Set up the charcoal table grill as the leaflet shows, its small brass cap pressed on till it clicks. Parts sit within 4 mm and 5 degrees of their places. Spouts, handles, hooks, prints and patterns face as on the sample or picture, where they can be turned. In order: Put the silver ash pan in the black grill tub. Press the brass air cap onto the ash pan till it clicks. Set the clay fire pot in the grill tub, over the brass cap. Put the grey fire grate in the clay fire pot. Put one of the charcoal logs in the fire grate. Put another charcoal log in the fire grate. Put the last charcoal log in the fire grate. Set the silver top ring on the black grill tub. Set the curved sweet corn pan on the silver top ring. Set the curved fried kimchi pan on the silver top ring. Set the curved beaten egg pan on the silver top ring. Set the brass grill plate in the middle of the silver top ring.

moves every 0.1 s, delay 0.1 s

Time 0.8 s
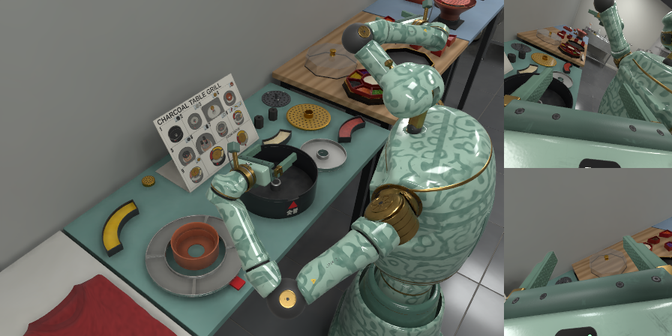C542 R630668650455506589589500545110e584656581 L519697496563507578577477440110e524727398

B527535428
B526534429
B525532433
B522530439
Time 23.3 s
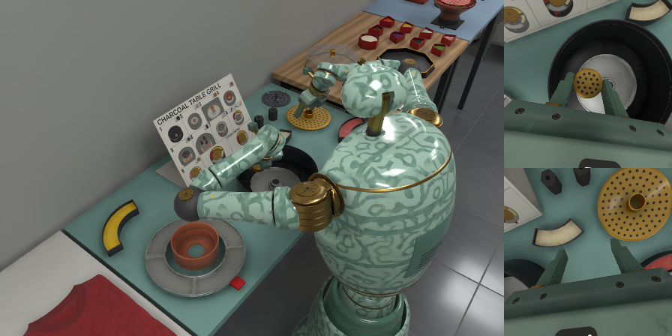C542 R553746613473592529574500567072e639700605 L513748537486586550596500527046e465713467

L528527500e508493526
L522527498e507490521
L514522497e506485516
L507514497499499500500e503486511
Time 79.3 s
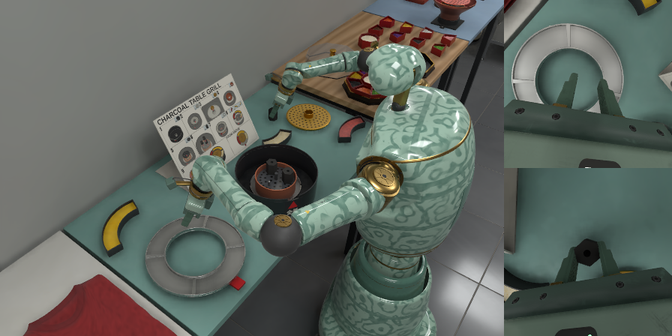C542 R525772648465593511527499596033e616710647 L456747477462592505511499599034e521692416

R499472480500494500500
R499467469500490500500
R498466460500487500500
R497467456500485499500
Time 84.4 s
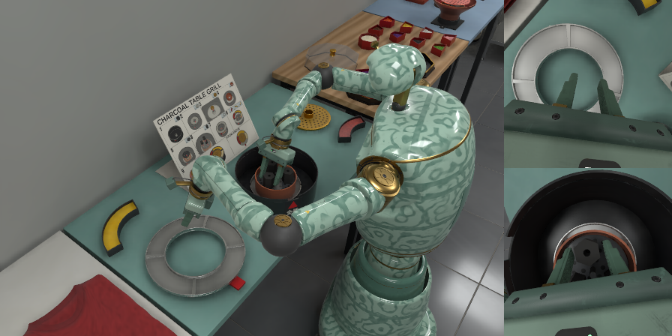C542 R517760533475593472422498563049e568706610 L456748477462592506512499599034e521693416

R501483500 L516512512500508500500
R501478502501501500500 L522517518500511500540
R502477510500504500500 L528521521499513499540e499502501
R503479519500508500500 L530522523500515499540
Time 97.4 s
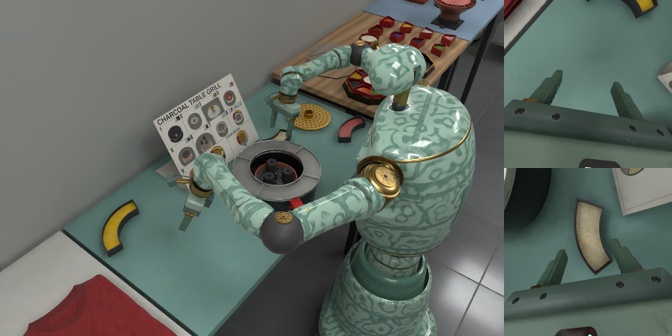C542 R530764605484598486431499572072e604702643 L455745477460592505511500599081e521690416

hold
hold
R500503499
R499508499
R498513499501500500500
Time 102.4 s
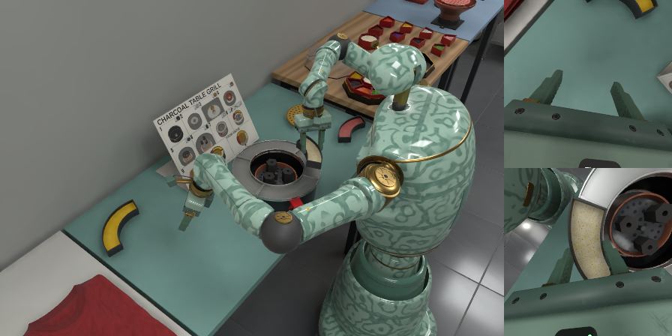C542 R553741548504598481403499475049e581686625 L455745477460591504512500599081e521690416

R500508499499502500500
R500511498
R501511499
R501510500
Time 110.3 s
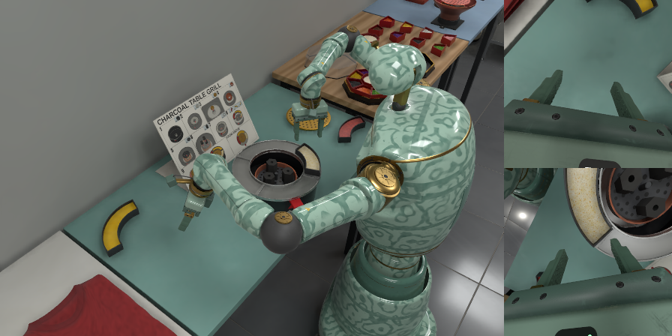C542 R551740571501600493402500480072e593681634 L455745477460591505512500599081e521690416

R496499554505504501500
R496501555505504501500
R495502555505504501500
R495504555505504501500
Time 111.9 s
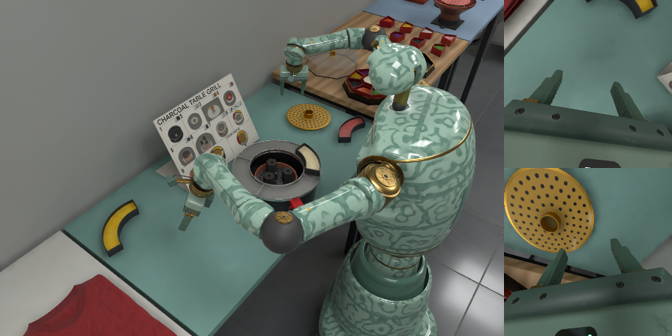C542 R544755661500599516400500502072e616689646 L455745477460591504512500599081e521690416

R497513537504503500500
R497510527503502501500
R498506517
R499502508502500500500
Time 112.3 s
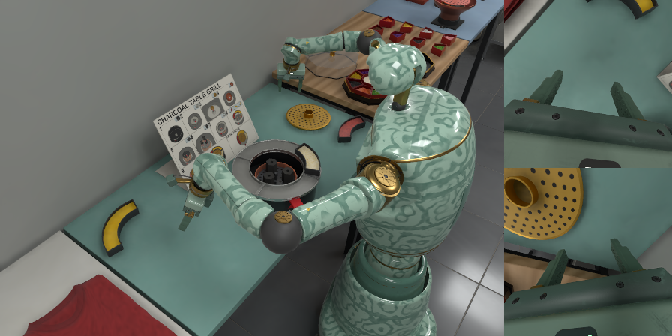C542 R544759673500598519400499505072e613692646 L455745477460591504512500599081e521690416

hold
R500500500
hold
hold
B500504496
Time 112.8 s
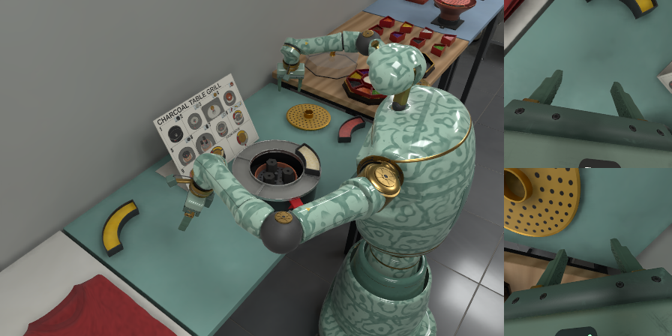C542 R543760674501598521400500505072e612692645 L455745477460591504512500599081e521690416

B499512488
B498521479
B498529472
B498537465
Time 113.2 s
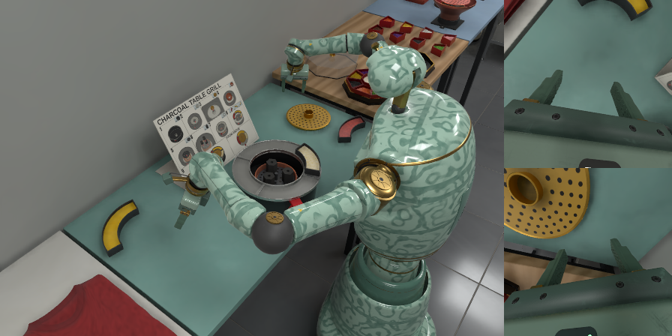C542 R549760672502598521400500509072e615692641 L452745479460591506516500599081e516690415

B497543458
B497548452
B497553448
B497556445
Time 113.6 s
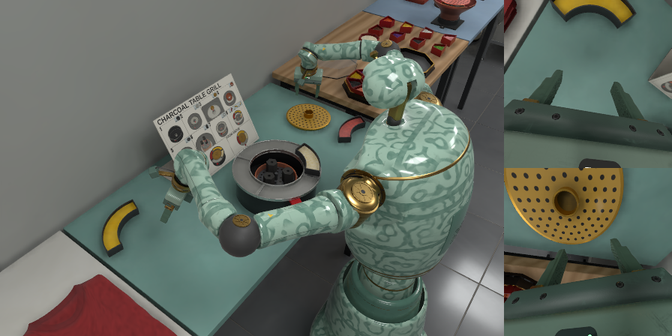C542 R564760663504598520403500523072e625692625 L441745485461591512529500596081e498690414

B498557444
B498558443
B497558443
B497556445
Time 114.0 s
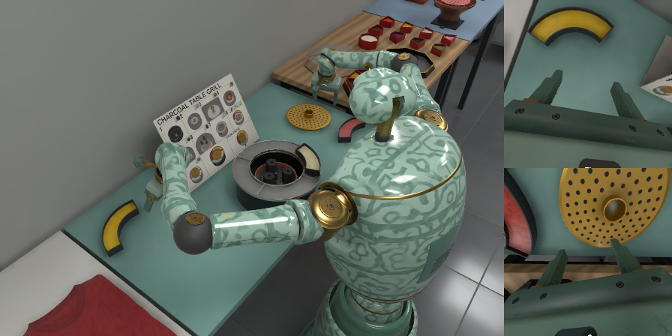C542 R583760647508598519409500541072e637692595 L428745497464591519547500588081e467690416

B498553448
B498549452
B497543458
B497536464
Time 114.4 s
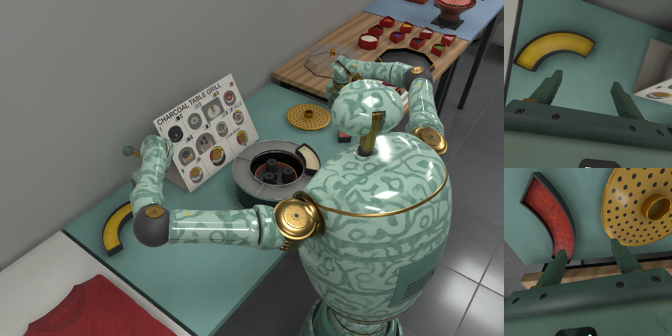C542 R594760635511598518415500553072e640692578 L420745506467591524559500581081e450690421

B498529471
B499521479
B499513488
hold
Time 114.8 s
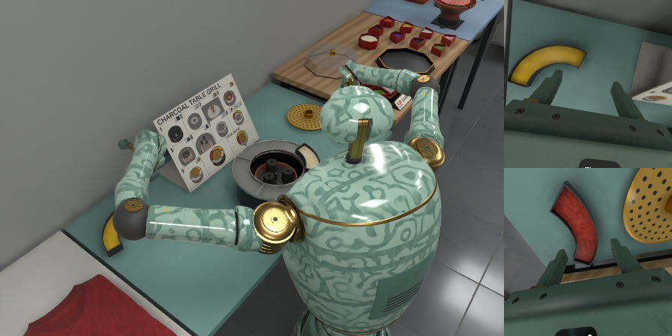C542 R600760626512598517420500560072e642692565 L417745512469591526565500576081e438690425

hold
hold
hold
hold
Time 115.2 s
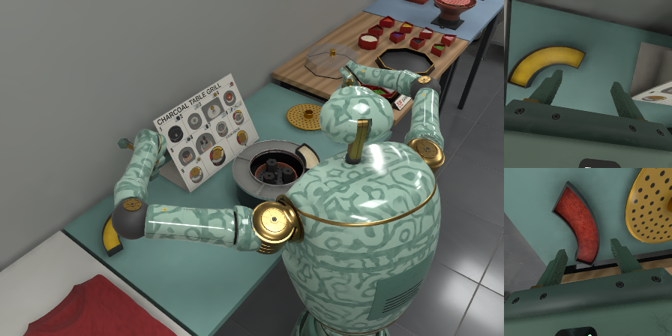C542 R601760626512598517420500560072e641692564 L417745513469591526565500576081e437690426

hold
hold
R501504499
R501509497500501500500
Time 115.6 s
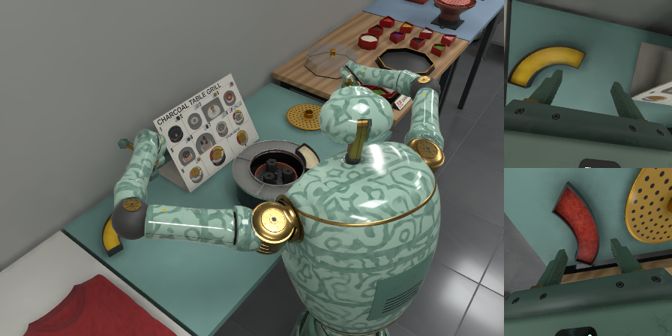C542 R601760626512598517420500560072e641692564 L417745512469591526565500576081e437690425

R502511497
R502510497
hold
R500501499
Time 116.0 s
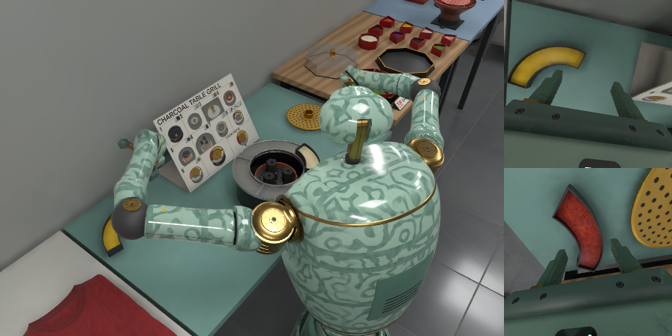C542 R601765625512598517421500561072e642695564 L417745512469591526565500576081e437690425

hold
hold
R501502502
R502506504
R503511505
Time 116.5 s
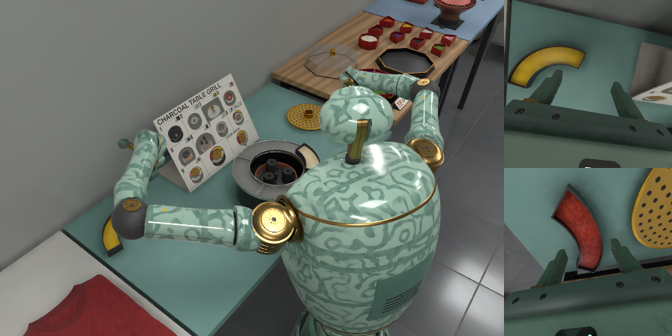C542 R601766625512598517421500561072e642695564 L417745512469591526565500576081e437690425

R503514505
R502514504
R501513502
R501509501
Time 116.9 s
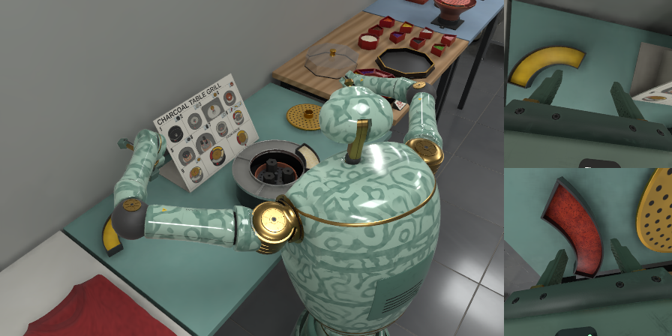C542 R602772628512598516421500561072e640698564 L417745512469591526565500576081e437690425

R500505500
hold
hold
R501499499500500500460
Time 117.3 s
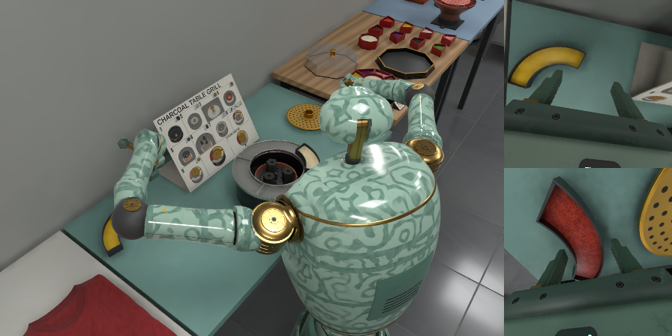C542 R602774628512598517421500561072e639700565 L417745512469591526565500576081e437690425

R501499499500500500460
R500499500500500500460
R500499500500500500490
R500499500501500500490
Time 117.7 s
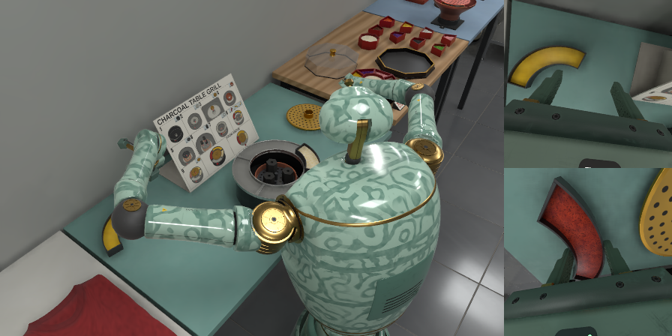C542 R602774628512598516420500561051e639700565 L417745512469591526565500576081e437690425

R500499499501500500490
hold
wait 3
R500495500
R499489499500500500500
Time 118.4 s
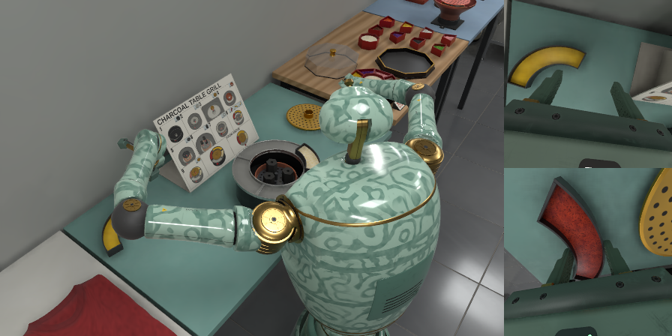C542 R602774628512598517420500561051e640700565 L417745512469591526565500576081e437690425

R493480493500498500500
R486472486500496500500
R478468479500494500500
R472468474500492500500
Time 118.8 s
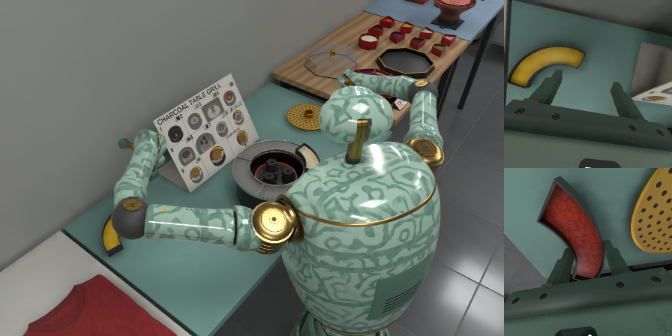C542 R598765624512598518418499557051e641693564 L417745513469591526565500576081e437690425

R468469471500490500500
R467469470499490500500
R466470469499490500500
R465472468500490500500
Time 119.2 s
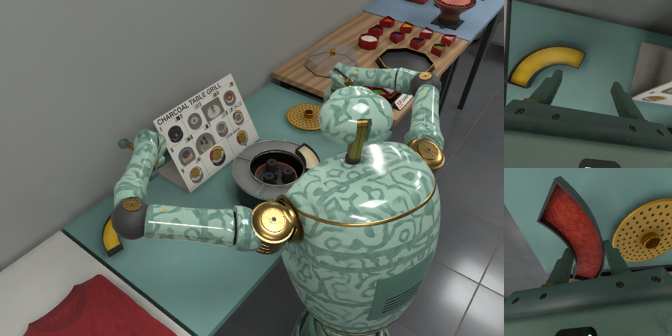C542 R584751611509598519411500545051e639686563 L417745512469591526565500576081e437690425

R465474468500491500500
R464475468500490500500
R463476467500490500500
R463478466499490500500
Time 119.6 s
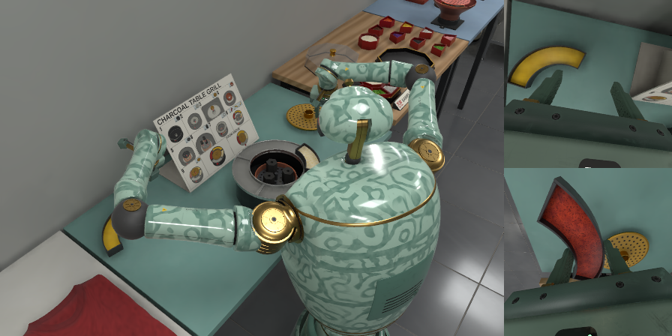C542 R570742599507598520405500533051e634681563 L417745513469591526565500576081e437690426

R463481465499490500500
R463483465500490500500
R462486465500491500500
R462490466500491500500
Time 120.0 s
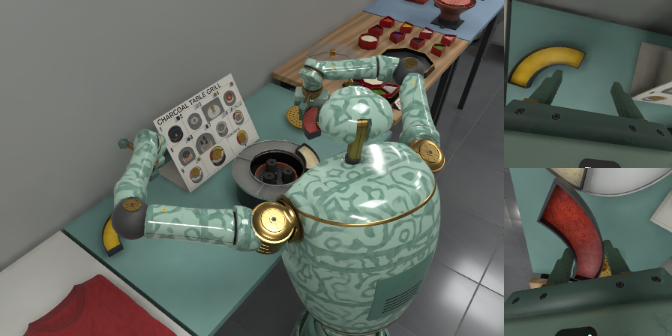C542 R551733582504598521401500516051e619674562 L417745513469591526565500576081e437690426

R462494466500491500500
R463497465500490501500
R464499466500490501500
R464501467499491500500
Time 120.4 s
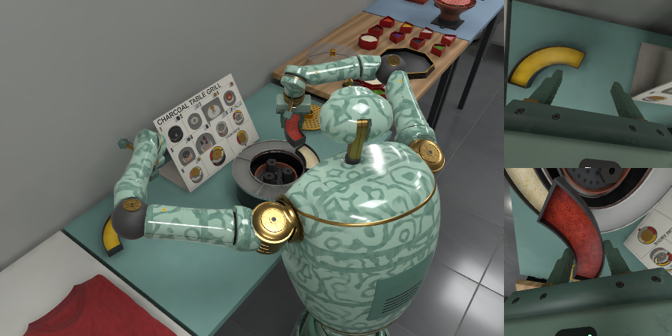C542 R534731566501598521400500502051e604672560 L417745512469591526565500576081e437690426

R465503468499492500500
R465505468500491501500
R466507469500491501500
R467507470500492500500
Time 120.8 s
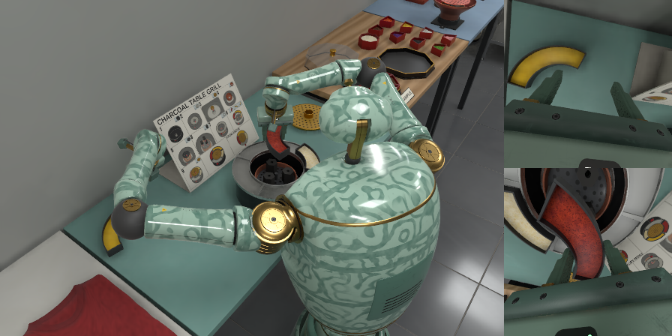C542 R518733552498598521401500488051e588673555 L417745512469591526565500576081e437690425

R468508470500492500500
R469509471500492501500
R470509473500492501500
R473509475500493501500
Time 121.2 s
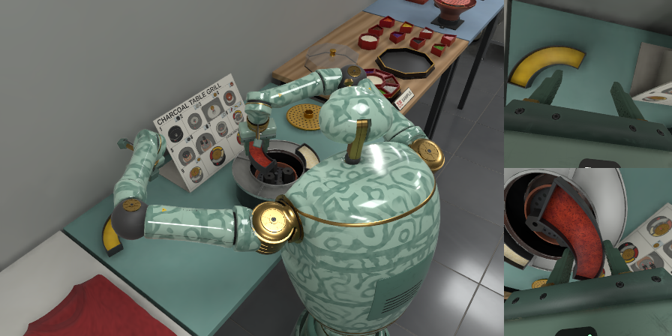C542 R505737541496598520403501478051e577675549 L417745512469591526565500576081e437690425

R480507481500495501500
R488504489500497500500
R495501496
hold
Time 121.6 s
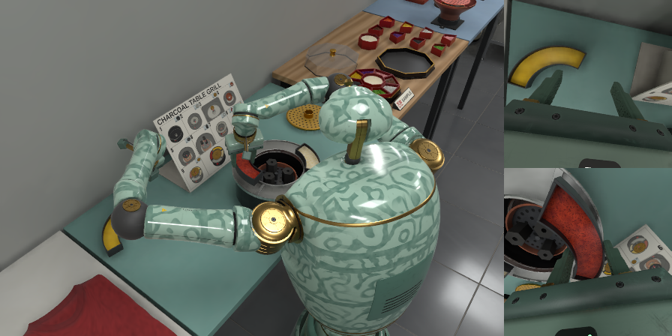C542 R495741532494598520405500470051e567678543 L417745512469591526565500576081e437690425

R501498500
hold
hold
hold
R501502500501499500500
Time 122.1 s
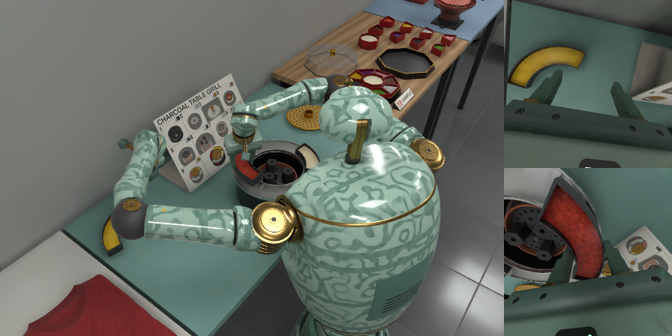C542 R495741532494598520405500470051e567678543 L417745512469591526565500576081e437690425

R501505500
R501508500
R501510499
R501510499
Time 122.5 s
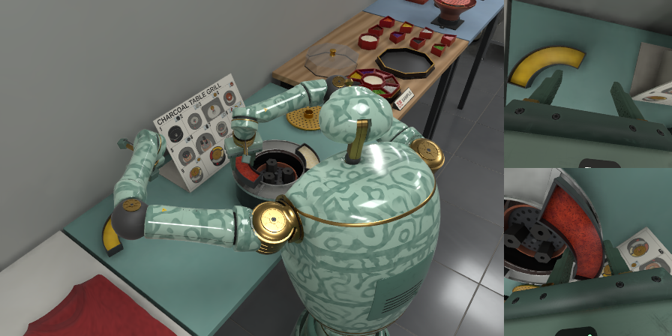C542 R496745532494598520405501469051e567680544 L417745512469591526565500576081e437690425

R501509500500499500500
R501508500
R501507500
R500505499
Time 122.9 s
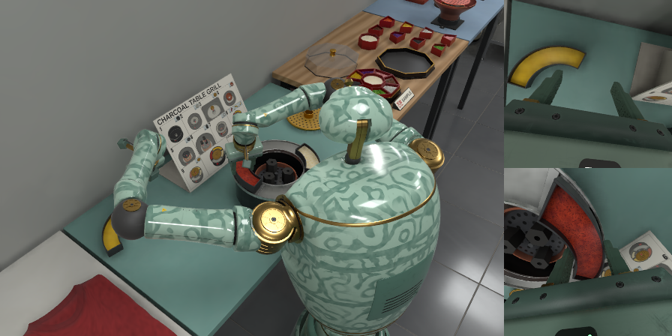C542 R496749532494598520405501468051e567683544 L417745512469591526565500576081e437690425

R500502499
hold
R501500500
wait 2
R501501500501500500521
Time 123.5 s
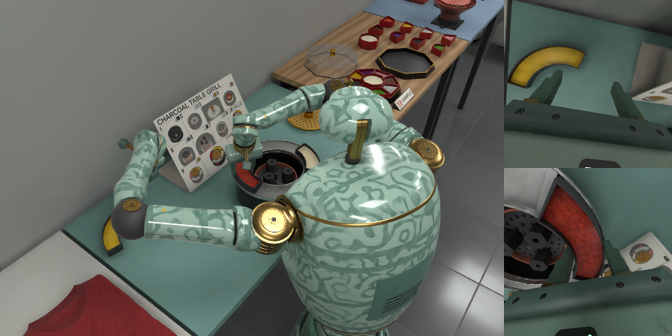C542 R496750532494598520405500468051e567683544 L417745512469591526565500576081e437690425

hold
hold
R500499499
hold
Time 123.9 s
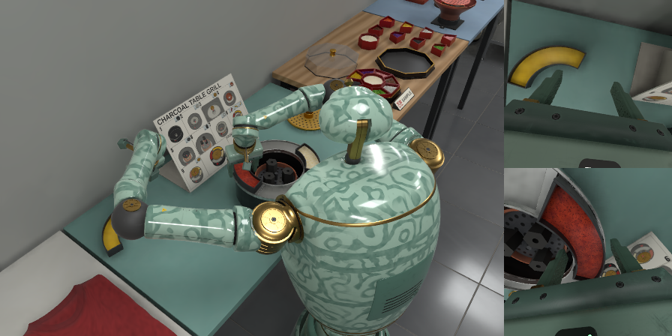C542 R496750532494598521405501468072e566683544 L417745512469591526565500576081e437690425

hold
hold
R501495500 L498501498500502500500
R501490500 L496502496500506500500
R502484501499502500500 L493505493499510499500
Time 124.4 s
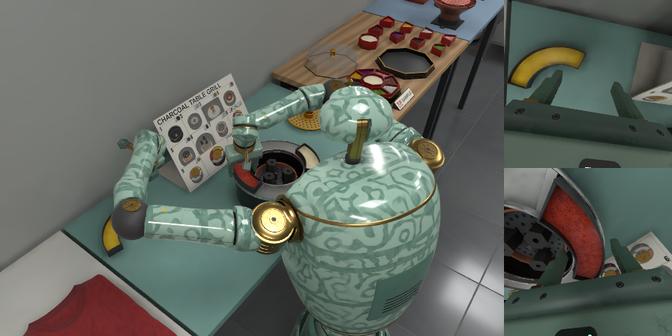C542 R496749532494598521405501468072e567682544 L416746512470591527567500574081e437691424

R504480503499505500500e505493502 L489507491499514499500
R508483508498509500500 L487509490499516499500
R512488512498513499500 L487510489499517499500
R515493515497516499500 L486509489499518499500
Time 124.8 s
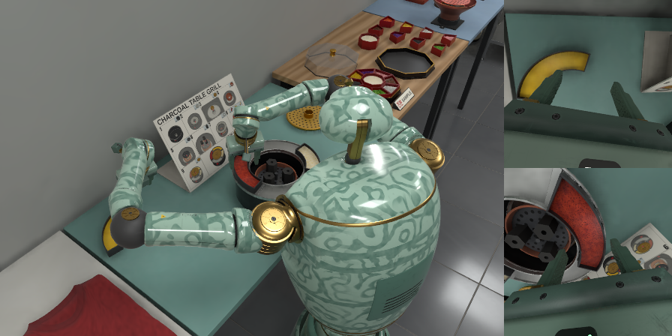C542 R498742535496598519402500478072e570679546 L411750508478592531582500558081e437694419

R516496516497517500500 L486509489499518500491
R517497517497518500500 L487510489499517500500
R517497516496518500500 L486509488499517500500
R516498516496518500500 L486509488498518500500
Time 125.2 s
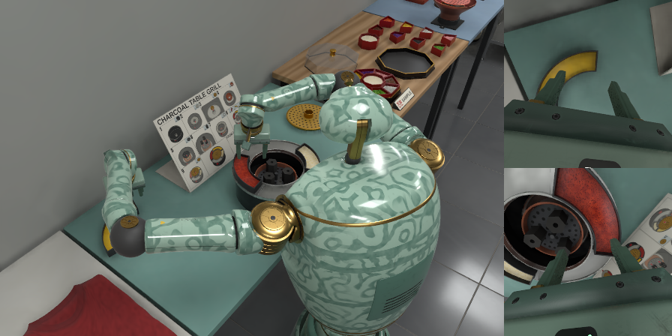C542 R504740541500599515400500501072e575679550 L405753504486593534593501537072e437696417

R516498516497518500500 L486509488498518500500
R516498517497518500500 L487509488499518500500
R516498517497518501500 L487510488499517500500
R515498516497518502500 L487509489498516500500
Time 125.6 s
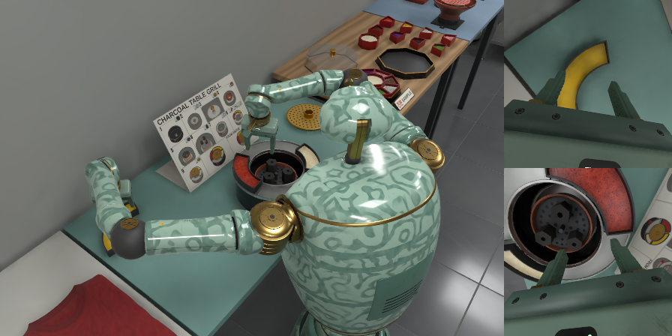C542 R512739550503600509405500532072e584680556 L398758498497594534600501507072e437698418

R515498516497518502500 L488508490498515500500
R516498517497518501500 L491505492499512500500
R516498517497518502500 L495503495500508501500
R515498516497518502500 L498501497
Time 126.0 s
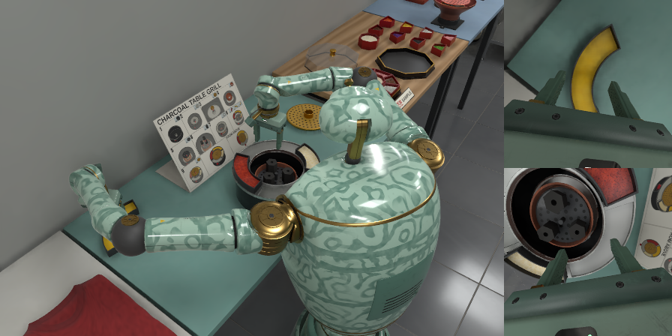C542 R518739556501600504416499554072e590681559 L394762494503595532599501488072e437698420

R515499516497518502500
R515499517498518502500
R515499517498517503500 L500499500
R515500517498517503500 L500499500
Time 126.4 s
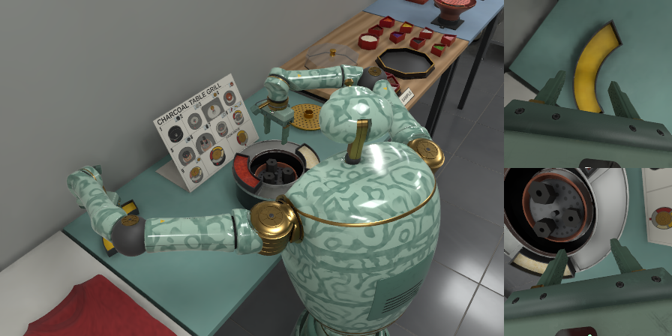C542 R526738565497600499437499578072e601684563 L393762494503595532599502485072e436698420

R515500517498518503500
R515500517498518503500
R515500517499518503500
R514500518499518503500
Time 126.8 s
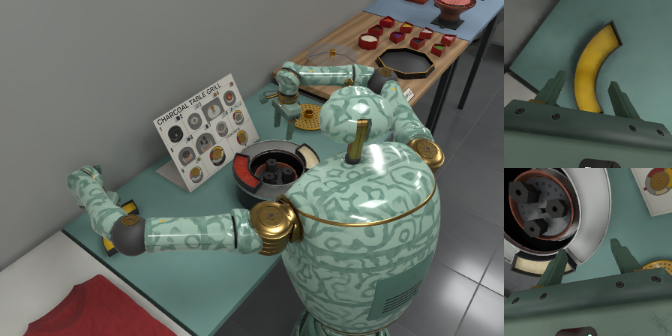C542 R532738573492600497461499592072e610686565 L393762494503595532599502485072e437698420

R514500518499518503500
R515501518500518504500
R515501518500518504500
R515501518500518503500
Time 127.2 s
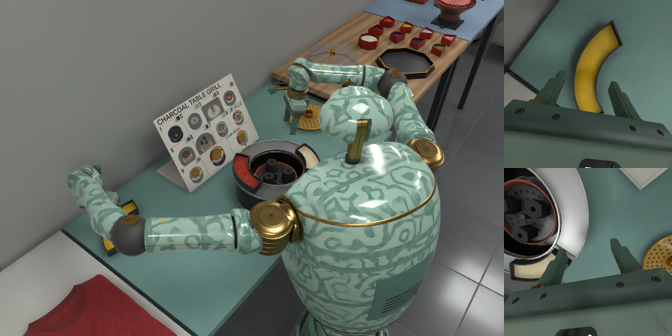C542 R539739581485599499488499599072e619689566 L393762494503595532599502485072e437698420

R514502518500518503500
R514502518500518504500
R515502518501518504500
R515502518501518503500
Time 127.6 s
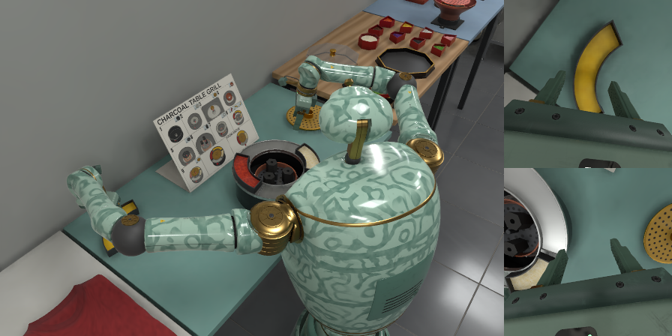C542 R545740589480598504516499599072e626692566 L393762494503595532599502485072e436698420

R515502519501518503500
R515502519501518503500
R515503519502518503500
R515503518502518503500
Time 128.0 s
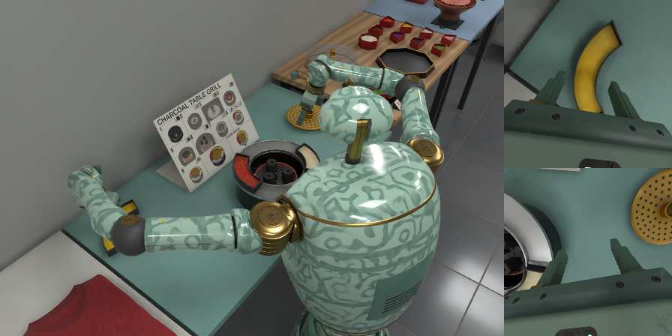C542 R551741598477597511543500590072e632694566 L393762494503595532599502485072e436698420

R516503518502518503500
R516502519503517503500
R515503519503517503500
R515503519503518503500
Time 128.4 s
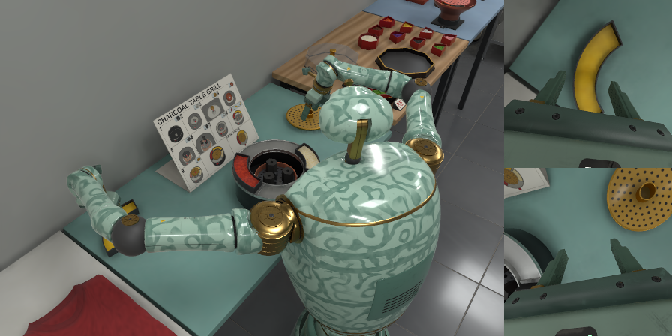C542 R558742605477595520563500577072e637696565 L393762494503595532599502485072e437698420

R516503518503518502500
R517503518503518502500
R516504519503518502500
R515503518503517502500
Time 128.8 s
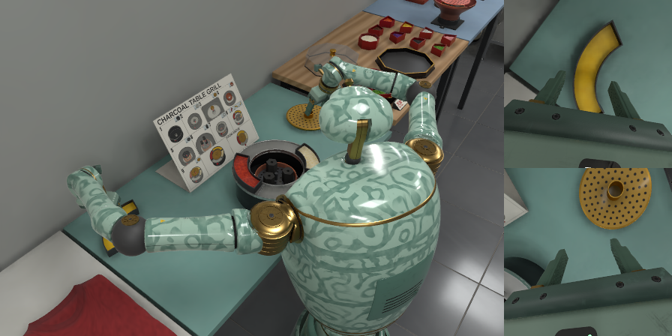C542 R565744614480593530582500557072e640697564 L393762494503595532599502485072e437698420

R514503516503516501500
R511502512502512501500
R507501508502507500500
R504500504501504500500
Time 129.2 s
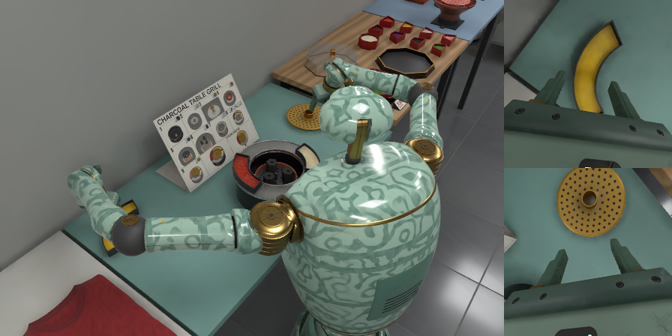C542 R571745621486592537594500535072e641699564 L393762494503595532599502485072e437698420

hold
hold
L500504500
L500510501
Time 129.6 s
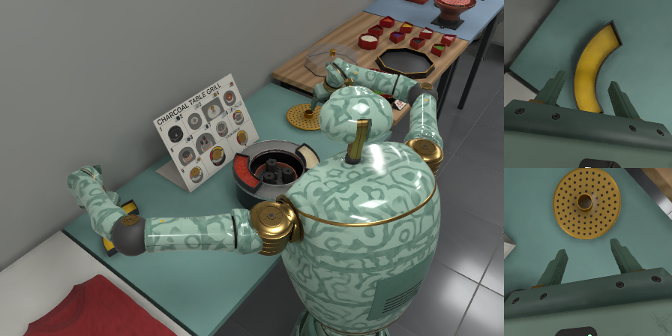C542 R571746622486591538594500533072e641699564 L393762494503595532599502485072e436699421

R500499499 L500516501499500499500
L499520502
L499520502
L499517500
